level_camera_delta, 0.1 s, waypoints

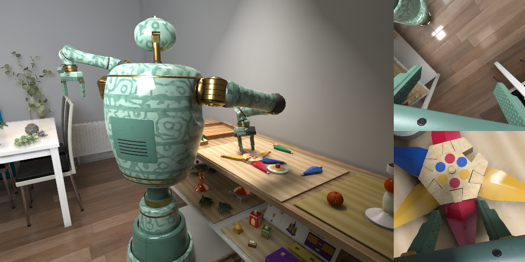R 272 464 1224, 10 90 -42, -97 0 -24, 57. L -669 173 1310, 0 100 0, -94 0 33, 110. Base. Camera 1372, 0 28 96, 100 0 0

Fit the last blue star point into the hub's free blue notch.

R525472483506481502511 L500500500 B500500500
